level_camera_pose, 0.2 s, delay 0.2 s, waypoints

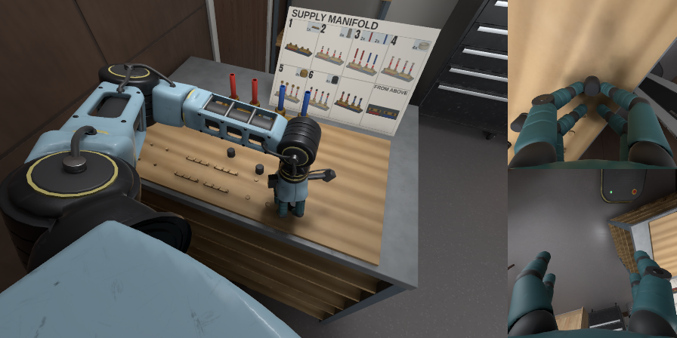R 504 203 -11, 0 100 0, -72 0 69, 112, tips 19 -66 131, 19 66 131, -19 66 131, -19 -66 131. L 78 531 292, 0 100 0, 9 0 -100, 20, tips 18 17 131, 19 -19 132, -19 -15 130, -19 14 131. Base. Head 44 53. Camera 563, 0 80 60, 100 0 0
R626551247500600500428500569112t500500500i500500500m500500500r500500500 L519633323500600500509500400020t500500500i500500500m500500500r500500500 B500500500 E500500

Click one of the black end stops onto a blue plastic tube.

L520630325500600500509500400002t500481491i500529485m500523488r500478487 E498500
